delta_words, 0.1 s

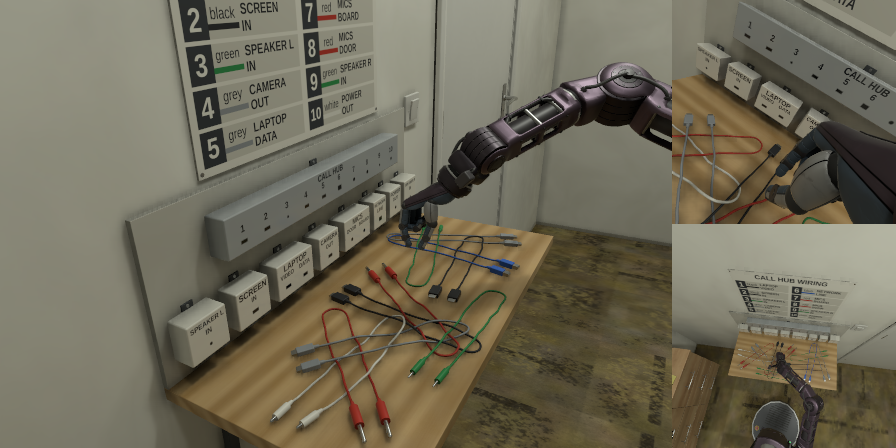R 125 402 833, -14 97 -22, -88 -2 48, 4, tips 13 27 105, 13 52 105, 6 37 63, -8 34 55, -18 33 50. Base. Camera 1422, -2 40 92, 100 5 0

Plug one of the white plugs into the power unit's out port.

R away 1 tipaway 0 open 1t500500500i500500501r500500500l500500500 B504557441
